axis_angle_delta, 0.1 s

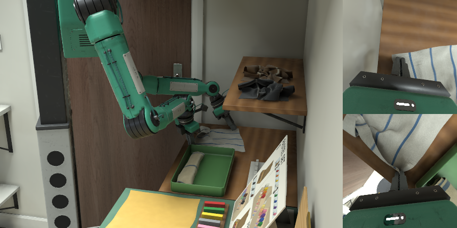R 430 17 819, 22 17 -96, 47 -88 -5, 2. L 655 174 817, 49 -25 -84, -46 -89 0, 4. Base. Camera 113 -1744 1629, 12 93 -35, 99 -13 -1

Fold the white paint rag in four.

right position: 0.0 -0.1 -0.2; rotation: -0.71 0.61 -0.35 0.2; gripper: 0.0
left position: 1.3 -0.5 -0.1; rotation: -0.39 -0.89 0.23 1.0; gripper: 0.7
base: 0.0 0.0 0.0
